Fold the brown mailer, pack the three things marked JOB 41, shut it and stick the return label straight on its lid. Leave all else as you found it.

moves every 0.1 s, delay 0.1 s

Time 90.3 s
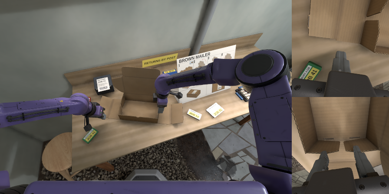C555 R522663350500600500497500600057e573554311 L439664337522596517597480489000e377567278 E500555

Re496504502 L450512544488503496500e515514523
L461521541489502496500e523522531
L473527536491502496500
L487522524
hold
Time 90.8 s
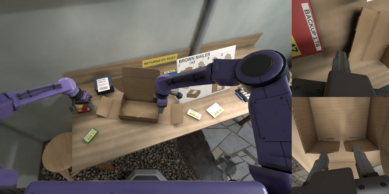C555 R522663350500600500497500600057e573554311 L419672356529596499595471489000e385574288 E500555

hold
hold
L500501501
hold
hold
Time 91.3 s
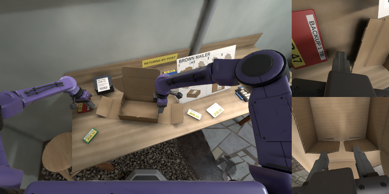C555 R522663350500600500497500600057e573554311 L417674359529596498595471489000e388577291 E500555

L500501500499500500500
hold
L502504501504499505500
L506509501514497513500e496482498
Re497505502 L510514500522496519500e504465506
L513513499523496517500e516459516
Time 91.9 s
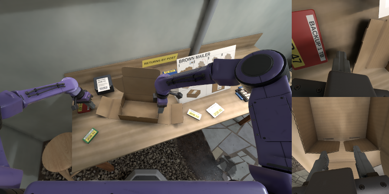C555 R522663350500600500497500600056e573554311 L418676359523597503597477489000e387575291 E500555

L514507498515498506500e515471514
L513500499506499494500
L509491500499500486500
R500511497500501499500 L508483500496500483500
L512477501495500482500
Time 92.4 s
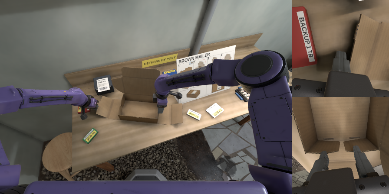C555 R522663350500600500497500600056e573554311 L423678358517596523598486490000e389566292 E500555

L517475501496501483500
L521476501496501484500
L521479500496501486512
L522481500496501487500
L525482500496501488523
